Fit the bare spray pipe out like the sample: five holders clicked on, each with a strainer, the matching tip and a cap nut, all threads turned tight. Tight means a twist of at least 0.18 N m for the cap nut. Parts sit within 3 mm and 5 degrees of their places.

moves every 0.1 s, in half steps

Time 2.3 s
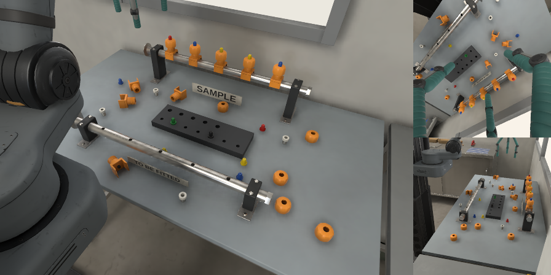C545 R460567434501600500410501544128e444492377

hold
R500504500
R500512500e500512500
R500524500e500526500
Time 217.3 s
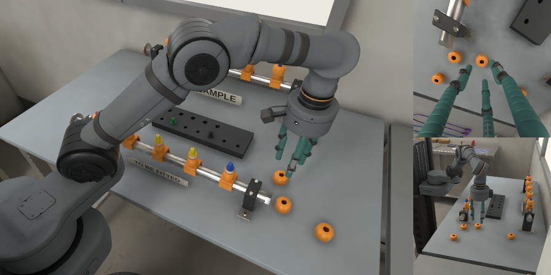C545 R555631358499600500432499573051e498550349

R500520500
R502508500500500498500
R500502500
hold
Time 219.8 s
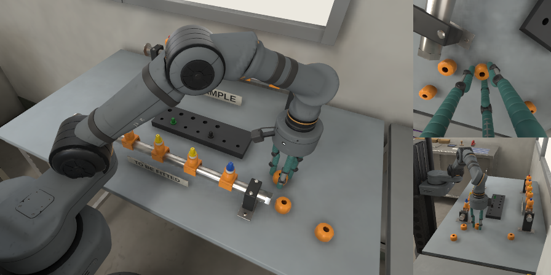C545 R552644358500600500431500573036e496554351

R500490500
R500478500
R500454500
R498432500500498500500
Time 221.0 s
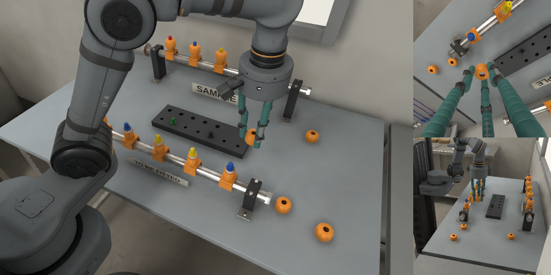C545 R528609364501600500405501530036e469532350

R400490523498440502500
R398498524498440502500
R396500524498440502500
R398502524498440502500e415490499
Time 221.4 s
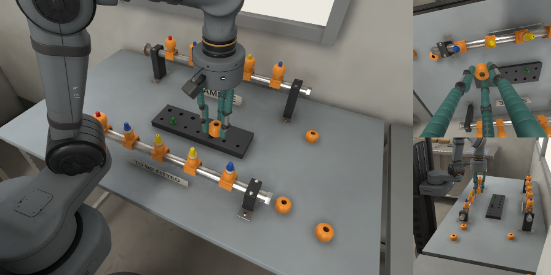C545 R505608369501600500401501484036e449527350

R398502524498440502500e417494497
R396500524500440502500e420494490
R402500523500442502500
R408502520498446502500
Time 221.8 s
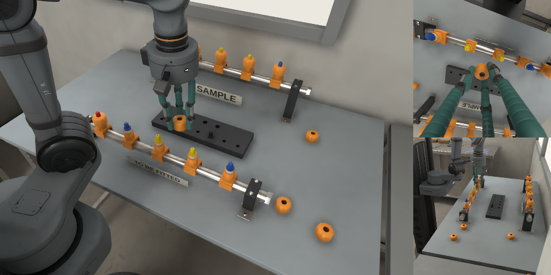C545 R483608374501600500418501443036e430526348

R426502518498456502500
R445500512500468502500
R471500507500482502500
R486500504500492502500
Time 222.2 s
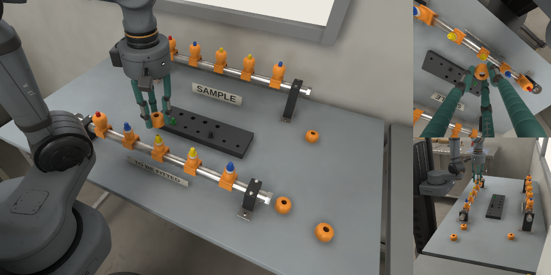C545 R471608377501600500435500424036e422526345

hold
hold
hold
hold
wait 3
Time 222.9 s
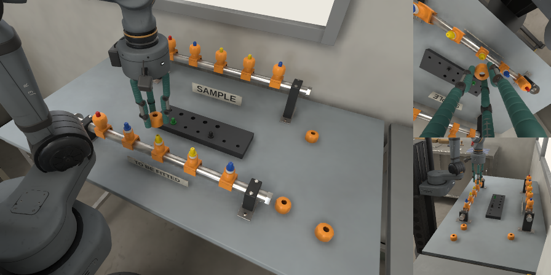C545 R470608377500600500436500423036e422526345

R501500496500496500500
R500502490500490500500
R501504482500482500500
R504508475500476500500
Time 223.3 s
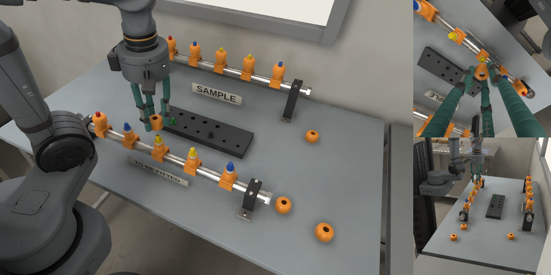C545 R471608374500600500444500417036e421526343

R504522475498478500500
R503532481498482498500
R502534490500490498500
R501532496
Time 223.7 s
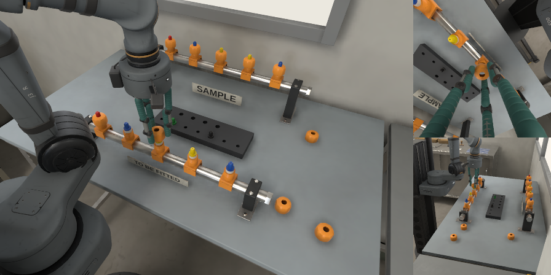C545 R471615371500600500454500411036e421526343

R500526498
R500520500500498500500
R500518500500490500500
R500518500500482500500
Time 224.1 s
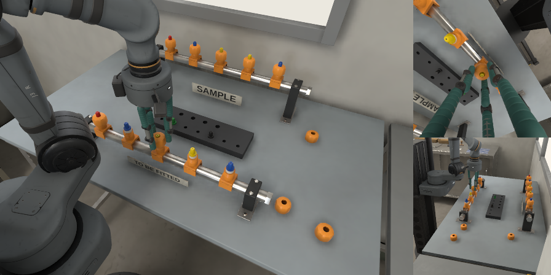C545 R471620371500600500459500409036e423526343

R500514500500476500500
R500510502500470500500
R500506500500466500500
R500506500500466500500
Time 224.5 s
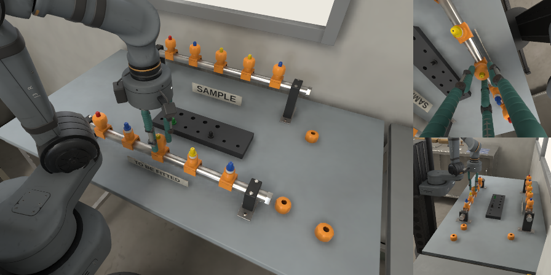C545 R471621371500600500480500402036e424526343

R500504500500472500500
R500504500500480500500
R500504500500488500500
hold
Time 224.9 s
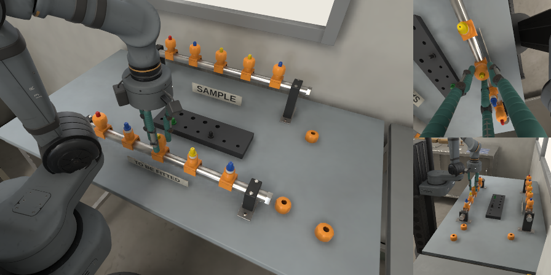C545 R471622371500600500490500400036e424526342

hold
R500504500500516500500
R500504500498540500500
R500504500498570500500
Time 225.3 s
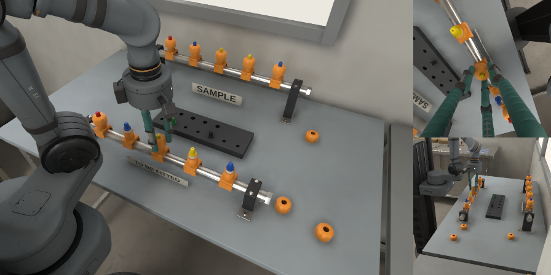C545 R471622371500600500470500404036e424526343

R500504500500592500500
R500504500500602500500
R502504500500604500500
R502504500500602500500
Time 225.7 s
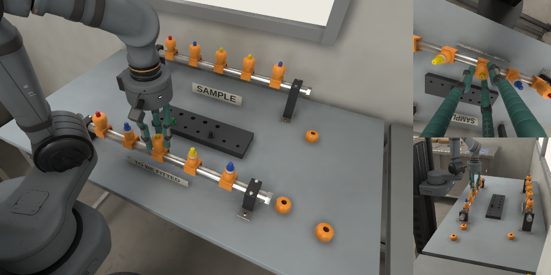C545 R471622371500600500412500452036e423526345

R502502500500602500500
R502502500500604500500
R502502500500604500500
R502502500500604500500
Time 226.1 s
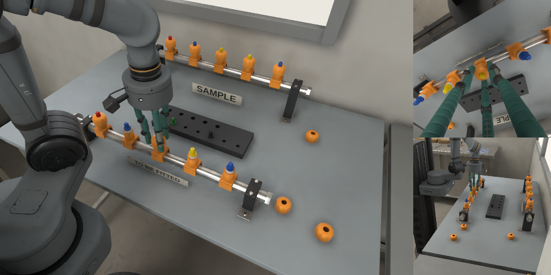C545 R471622371500600500404500527036e422526347

R502502500500602500500
R502502500500602500500
R502502500500604500500
R502502500500604500500
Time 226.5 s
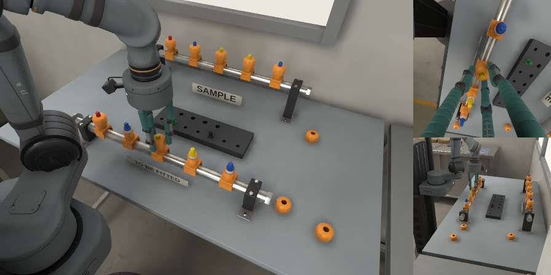C545 R471622371500600500450500587036e422526348

R502502500500602500500
R502502500500602500500
R502502500500604500500
R502502500500604500500
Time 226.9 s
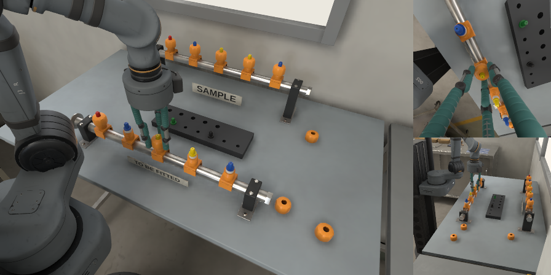C545 R471622371500600500526500597036e421526349

R502502500500604500500
R502502500500604500500
R502502500500602500500
R502502500500602500500
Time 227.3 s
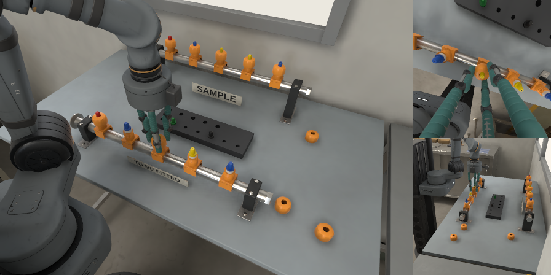C545 R471622371500600500586500551036e421526349

R500502500500604500500
R500502500500604500500
R502502500500602500500
R502502500500602500500
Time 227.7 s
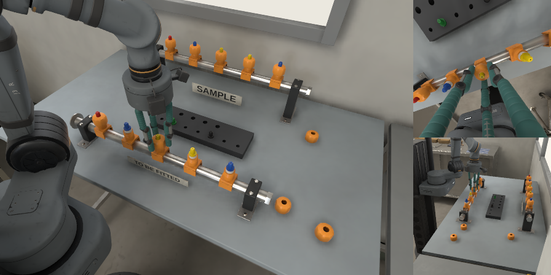C545 R471622371500600500597500476036e421526350

R502502500500604500500
R502502500500604500500
R502502500500598500500
R502500500500574500500
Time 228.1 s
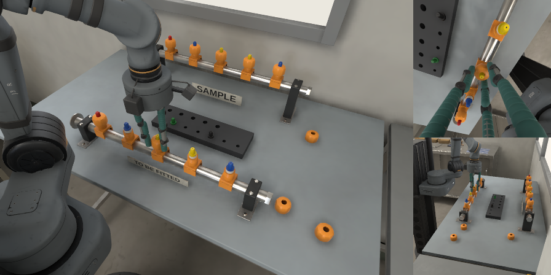C545 R471622371500600500556500417036e421526350

R502500500500548500500
R502500500500524500500
hold
hold
